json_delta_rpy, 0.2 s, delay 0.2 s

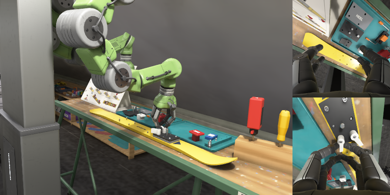R 401 -107 909, 6 19 -98, -94 35 0, 5, tips 19 -9 146, 18 11 146, -18 5 145, -18 -6 145. L 468 251 1010, 0 0 -100, 49 -87 0, 94, tips 18 55 147, 18 -55 147, -18 -55 147, -18 55 147. Base. Camera -359 -856 1249, 65 73 -20, 75 -66 4

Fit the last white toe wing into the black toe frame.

{"right": {"position": {"x": -0.2, "y": -0.1, "z": 1.3}, "grip": 0.06, "thumb": {"thumb_x": 0.0, "thumb_y": -1.0, "thumb_z": 0.6}, "index": {"index_x": 0.0, "index_y": 1.6, "index_z": 0.4}, "middle": {"middle_x": 0.0, "middle_y": 1.7, "middle_z": 0.5}, "ring": {"ring_x": 0.0, "ring_y": -1.7, "ring_z": 0.5}}, "left": {"grip": 0.75}}
